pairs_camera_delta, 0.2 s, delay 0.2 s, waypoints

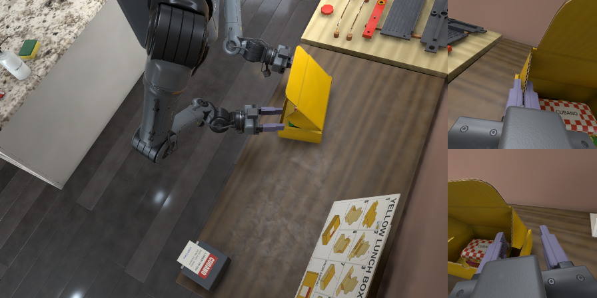R 192 -103 1199, 100 -2 -1, 1 86 -52, 56. L 311 -314 1325, 96 29 -2, -27 88 -40, 6. Base. Camera 2015, -17 -45 -88

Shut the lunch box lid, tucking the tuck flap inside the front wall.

R: position x=-5 y=+17 z=-28 rotation rx=-7.0 ry=-1.1 rz=-15.2 | L: position x=+1 y=+0 z=+0 rotation rx=-0.5 ry=-0.2 rz=+0.4 grip=-6 | base forward=+0 left=+0 turn_left=+0.0
